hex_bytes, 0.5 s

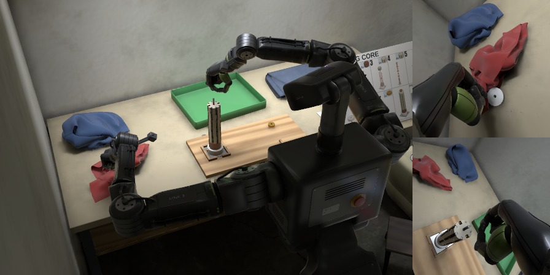R 3 914 1421, 1 100 0, -83 1 56, 0, tips 17 37 105, 20 47 106, 7 45 63, -10 43 56, -22 42 51. L -341 1111 1242, -6 100 -4, 58 0 -82, 0, tips 21 -44 80, 17 -48 124, 6 -44 74, -10 -40 66, -23 -39 59. Base. Camera 1180, -3 62 79, 100 4 0

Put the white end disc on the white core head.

800800800800800800FFF7FC7AD8267FE84882E8007E982F8037ED8318047F081E8067C9961800800800FFF800800800800800800800800800800800800800800800800800800
